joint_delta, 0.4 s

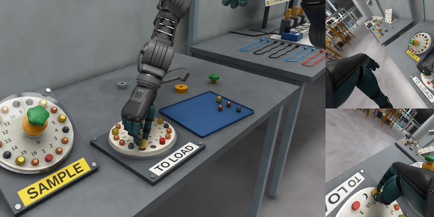R joints 29 19 -50 72 14 -48 34, 592 -103 70, 0 -1 -100, 98 21 0, 7, tips 15 30 124, 16 60 125, 7 44 63, -10 42 56. L joints 27 -7 -20 122 -11 -115 15, 499 94 436, 0 0 -100, -100 0 0, 96, tips 15 12 123, 21 -106 124, 4 -106 125, -13 -107 122. Torso joints 562. Base. Camera 1038 378 507, -65 -60 -47, -68 73 1

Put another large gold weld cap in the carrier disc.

R498500500497497504501493t501512497i502489496m500500500r500499501
